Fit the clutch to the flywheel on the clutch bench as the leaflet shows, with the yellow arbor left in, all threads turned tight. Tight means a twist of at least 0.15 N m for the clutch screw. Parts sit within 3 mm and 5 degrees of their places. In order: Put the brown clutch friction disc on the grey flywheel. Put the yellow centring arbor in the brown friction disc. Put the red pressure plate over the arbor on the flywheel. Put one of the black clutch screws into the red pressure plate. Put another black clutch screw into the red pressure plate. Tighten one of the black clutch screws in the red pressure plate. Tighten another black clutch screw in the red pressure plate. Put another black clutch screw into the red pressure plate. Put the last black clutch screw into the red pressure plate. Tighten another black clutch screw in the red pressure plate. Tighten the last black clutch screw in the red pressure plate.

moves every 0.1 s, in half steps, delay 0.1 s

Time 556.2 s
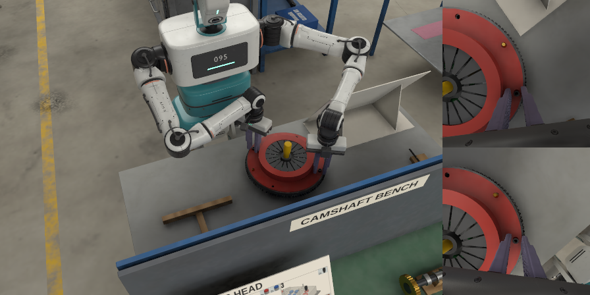C548 R513788498500600500419500558022e450731458 L573788469500600500598500483022e603704536

R500500500500500500500
R500500500
hold
hold
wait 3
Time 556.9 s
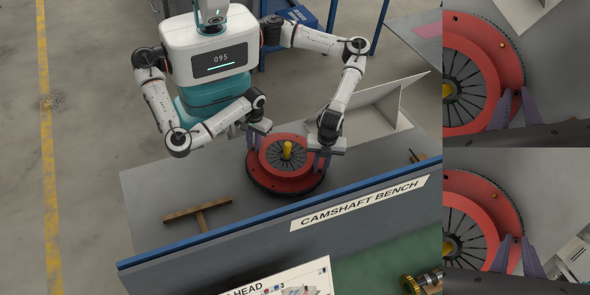C548 R513788498500600500419500559022e450731459 L573788469500600500598500482022e603704536

hold
R502502501500454500500 L500500500500452500500
R502502501500406500500 L500500500500402500500
R500500500500388500500 L500500500500386500500e500498500
R500498500501388498500 L499502502500386500500
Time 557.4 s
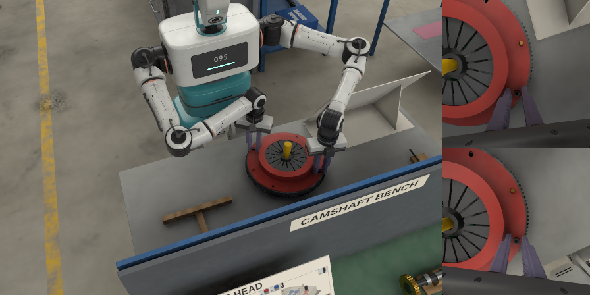C548 R513788498500600500401500517022e451728458 L573788469500600500596500529022e603705536

R500498500501388498500 L500500500500384500500
R498500499500388500500 L500500500500384500500
R500500500500388500500 L500500500500384500500
R500500500500388500500 L500500500500386500500e500500500
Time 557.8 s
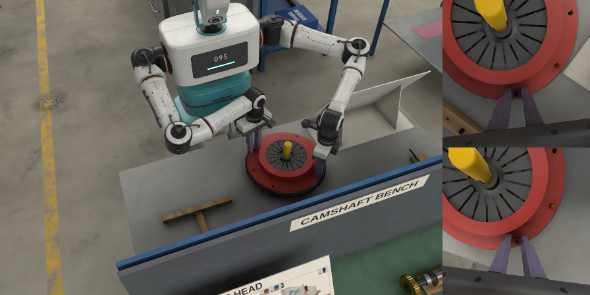C548 R513788498500600500423500437022e451722455 L573788469500600500539500592022e603705536

R500500500500388500500 L500500500500386500500
R500500500500388500500 L500500500500384500500
R500500500500388500500 L500500500500384500500
R500500500500388500500 L500500500500384500500e501498502
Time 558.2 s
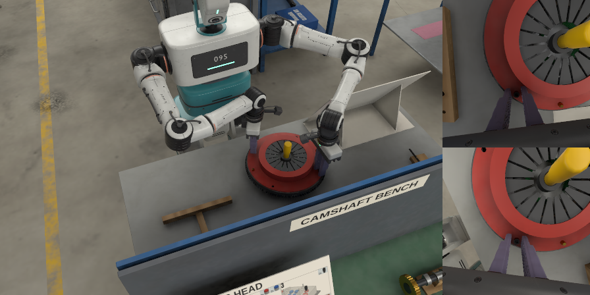C548 R513788498500600500497500400022e452716454 L573788469500600500454500589022e603706536

R500500500502388501500 L500500500500384500500
R499500502502388501500 L500500500500386500500
R500500500501388498500 L500500500500386500500
R500500500501388498500 L500500500500384500500
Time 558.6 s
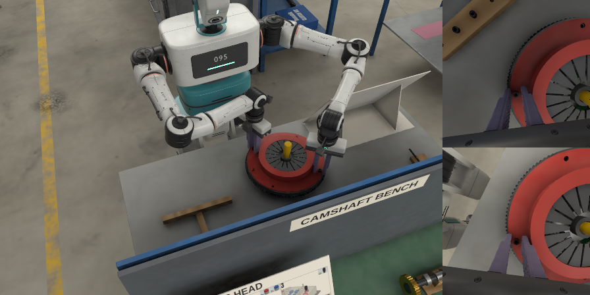C548 R513788498500600500574500432022e453712454 L573788469500600500402500522022e603706536

R500500500500390500500 L500500500500384500500e500500500
R500500500500390500500 L500500500500386500500
R500500500500388500500 L500500500501386498500
R500500500500388500500 L500502500501384498500
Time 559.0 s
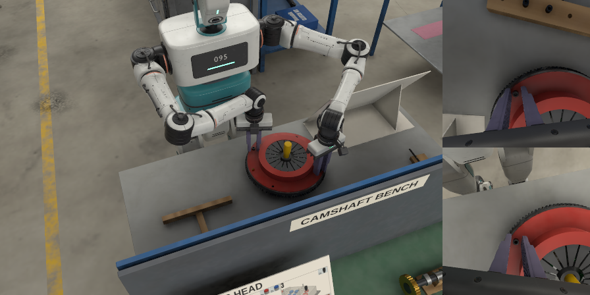C548 R513788498500600501599500510022e454709453 L573788469499600500421500439022e603707537

R500500500500388500500 L500500500500384500500
R500500500500396500478 L499500502500392500478e500500500
R500498500500436500500 L500500500500434500500
R500500500500478500500 L500500500500478500500
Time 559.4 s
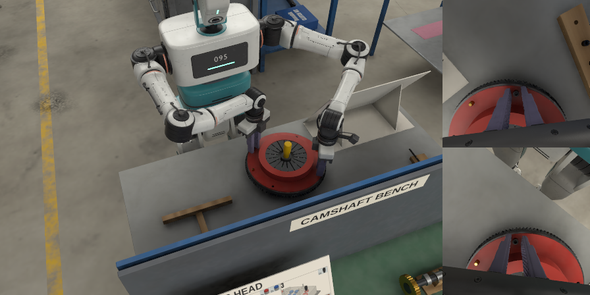C548 R513788498500600500563500577021e454706454 L573788469500600500490500401022e603708537

hold
R501500502500508500500 L501502498500508500500
R501500502500548500500 L501500498500550500500
R501500502500590500500 L501500498500592500500
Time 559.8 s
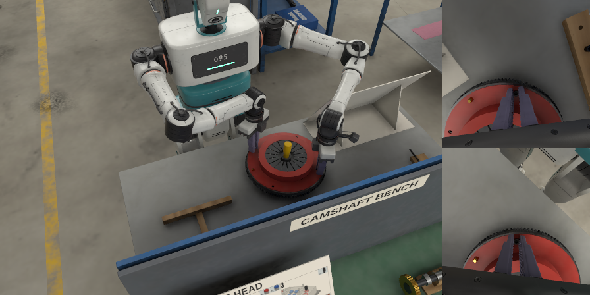C548 R513788498500600500565500576012e454705454 L573788470500600500487500401012e603708537

R501500502500610500500 L501500498500612500500
R501500502500614500500 L501500498498616499500
R501500502502614499500 L501500498498618499500e501490498
R501500502502614499500 L499500498500618500500
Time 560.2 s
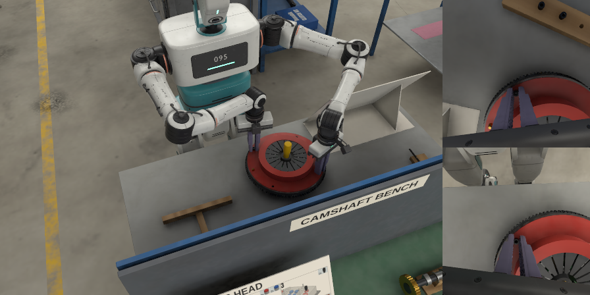C548 R513788498500600500600500505012e454708454 L573788470500600500418500443012e603708537

R502500501500612500500 L499500498499616502500
R499500502500612500500 L499500498499616502500
R499500502500612500500e493526502 L499500498498616501500
R499500502500612500500 L499500498499616502500
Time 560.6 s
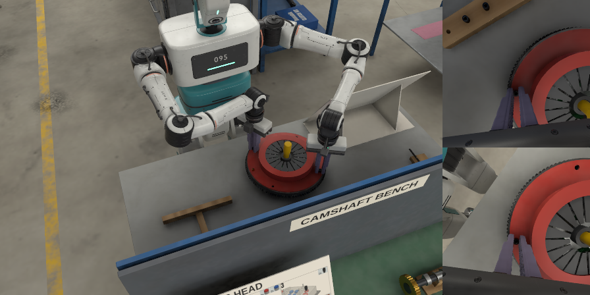C548 R513788498500600500569500428012e453711454 L573788470500600501404500527012e603706537

R499500502500612500500 L497500497500616500500
R499500502502612501500 L497500497500616500500
R499500502502612501500 L497500497499616502500
R499500502500612500500 L496500499499616502500e499492496
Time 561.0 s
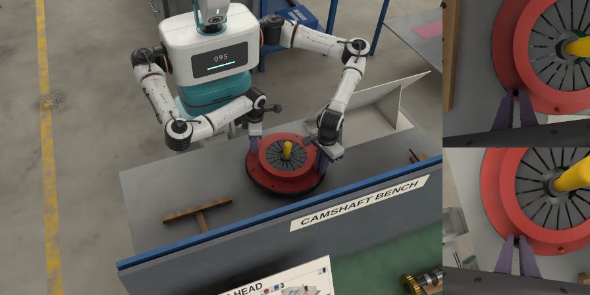C548 R513788498500600500491500400012e452716454 L573788470501600500460500592012e603706536

R499500504500612500500 L496500499499616502500
R499498504500612500500 L496500499499616502500
R499498504500612500500 L496500499500616500500
R499498504502612501500 L496500499500616500500
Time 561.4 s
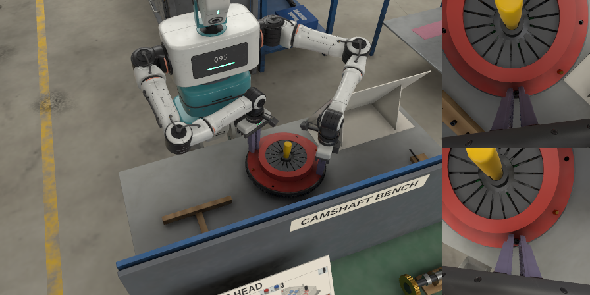C548 R513788498500600500419500442012e451721455 L573788469500600500545500589012e603705537

R501498504502610501500 L496500499500616500500
R501498504500610500510 L496500501500616500510e500494500
R501498504500612500500 L498500501500616500500
R501498504502604501500 L498500501500608500500
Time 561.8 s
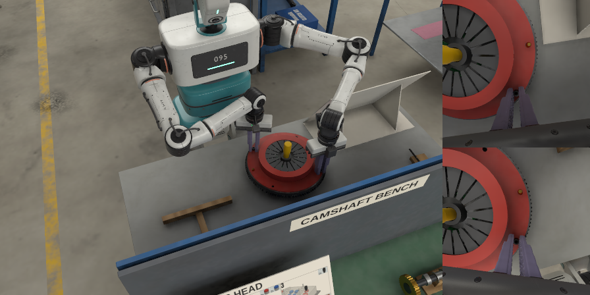C548 R513788498500600500403500523012e450727457 L573788469500600500597500523012e603704536

R501498504502564499500 L498500501500566500500
R501498504501522498500 L500500500500522500500
R501500498500504500500
hold
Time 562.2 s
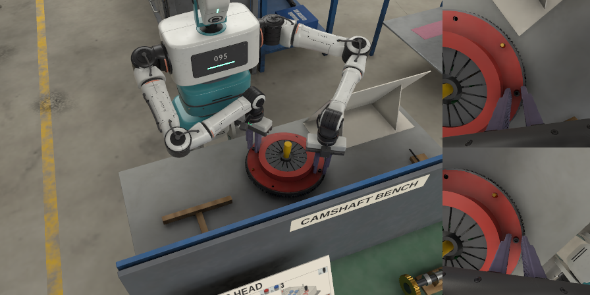C548 R513788498501600500419500559022e450731459 L573788469500600500598500482022e603704536

hold
hold
R500500500500452500500 L500500500500452500500
R500500500500404500500 L500500500500404500500
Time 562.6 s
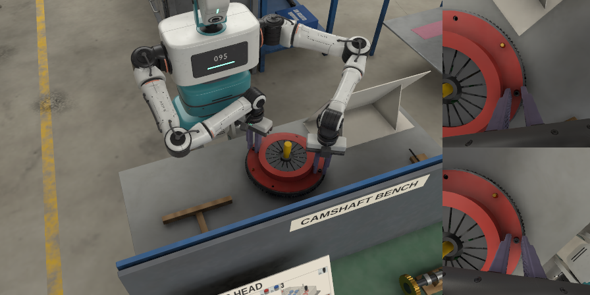C548 R513788498500600501416500555022e450731459 L573788469500600500599500487022e603704536

R500500500500390500500 L500500500500386500500e500500500
R499500502500388500500 L500500500500384500500
R500500500501388498500 L500500500500384500500
R500500500501388498500 L500500500500386500500e501500502
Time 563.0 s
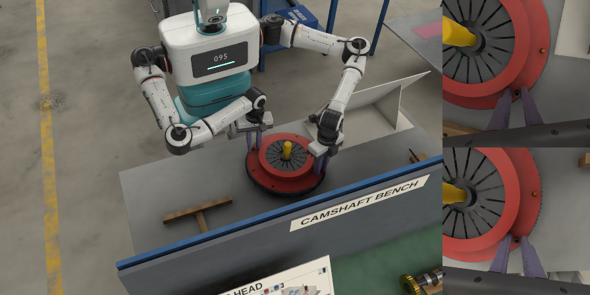C548 R513788498500600500403500474022e451725457 L573788469500600500574500567022e603704536

R500500500500388500500 L501500498500386500500
R500500500500388500500 L500500500500384500500
R500500500500388500500 L500500500500384500500
R500500500501388498500 L500500500500384500500e500500500
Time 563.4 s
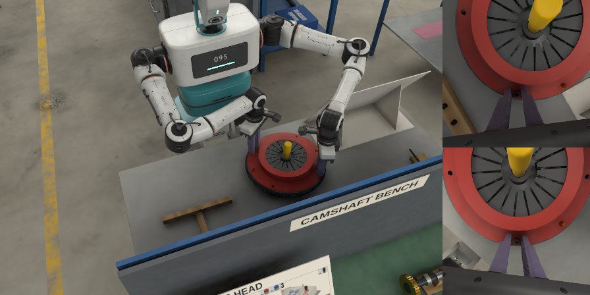C548 R513788498500600500456500410022e452719455 L573788469500600500496500600022e603705536

R500498500501388498500 L500500500500384500500
R500500500500388500500 L500500500500386500500
R500500500500388500500 L500502500500386500500
R500500500500388500500 L502500501500384500500
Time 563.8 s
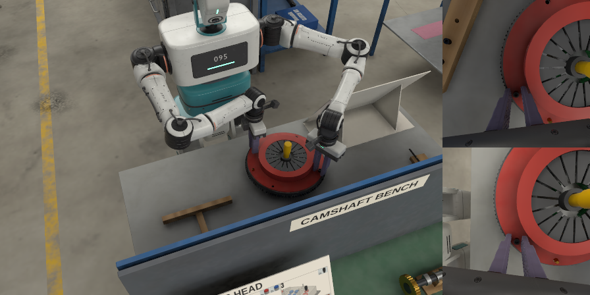C548 R513788498500600500539500408022e453714454 L573788469500600500421500561022e603706536

R500500500500388500500 L502500501500384500500e501498502
R500500500500390500500 L500500500500386500500
R500500500500390500500 L500500500500386500500
R500500500500388500500 L500500500501384498500
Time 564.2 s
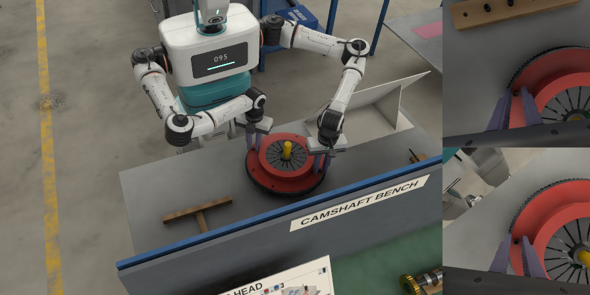C548 R513788498500600500595500468022e453710454 L573788469499600500402499478022e603706537

R500500500500388500500 L500500500501384498500
R500500500500388500500 L498500499500386500500
R500500500500388500500 L500500500500386500500e500500500
R500500500500396500478 L500500500500392500478
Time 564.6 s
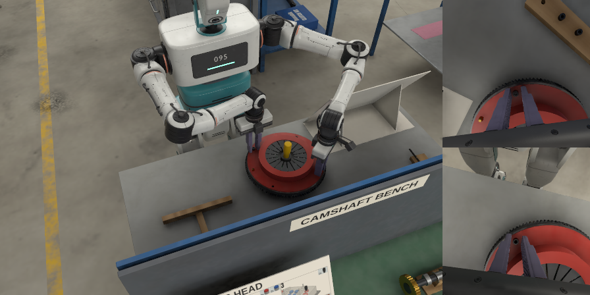C548 R513788498500600500586500551022e454707454 L573788469500600500454500411022e603708537

R500500500500436500500 L500500500500432500500
R500500500500478500500
R500500500500496500500
hold
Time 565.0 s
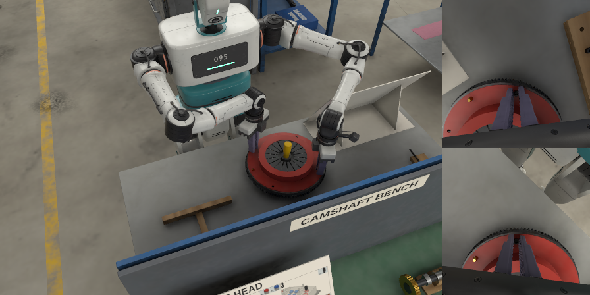C548 R513788498500600500560500580012e454705454 L573788469500600500494500400012e603708537

hold
R501500502502508501500 L498500499500508500500
R501500502502548501500 L500500500500548500500
R501500502500590500500 L500500500500592500500
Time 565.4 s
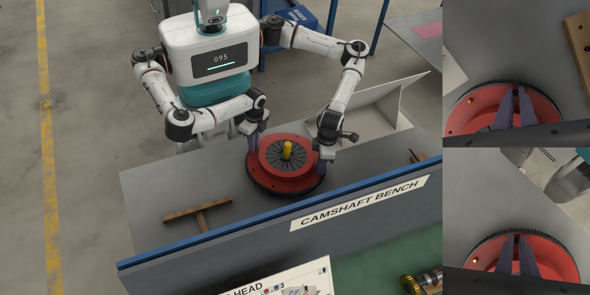C548 R513788498499600500565500576011e454705454 L573788470500600500487500401012e603708537

R501500502500610500500 L501500498500612500500
R501500502500614500500 L499500498500616500500e501488498
R501500502501612498500 L499500498500616500500
R501498502501612498500 L499500498500614500500
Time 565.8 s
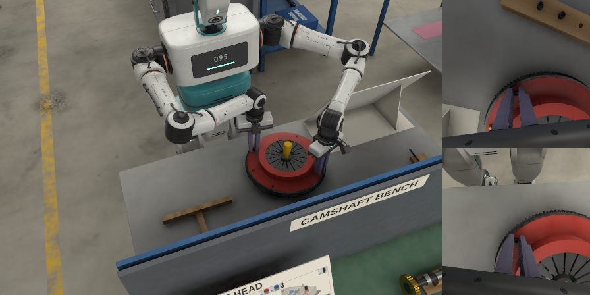C548 R513788498500600500600500505011e454708454 L573788470500600500417500444012e603707537

R501498502502614501500 L499500498500616500500
R501498502502614501500e494524500 L499500498500616500500
R499498502501612498500 L499500498500616500500
R499498502501612498500 L499500498500616500500
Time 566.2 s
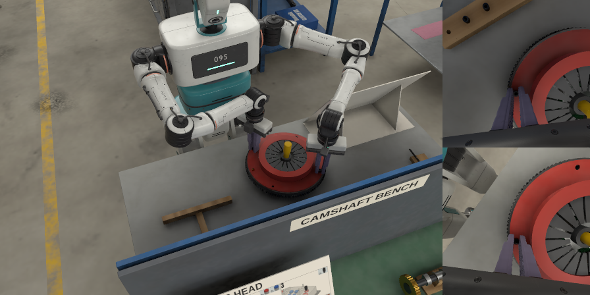C548 R513788498500600500569500428011e453711454 L573788470500600500404500527012e603706537

R499498502500614500500 L499500498500616500500
R499498502502614501500 L499500498500616500500e499490496
R499498502502612501500 L496500499499616502500
R499498502502612501500 L496500499499614502500
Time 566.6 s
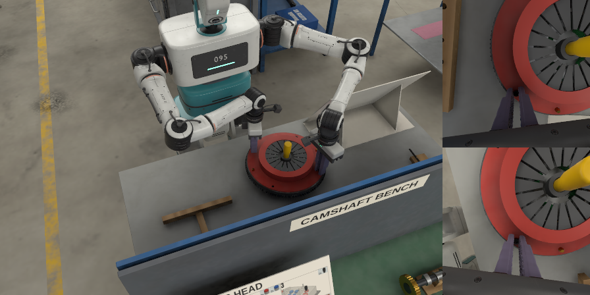C548 R513788498500600500491500400011e452716454 L573788470500600500460500592012e603705536

R499498502500614500500 L496500499500614500500
R499498504500614500500 L496500499500616500500
R499498504502612501500 L496500499499616502500
R499498504502612501500 L498500499499616502500e499490496
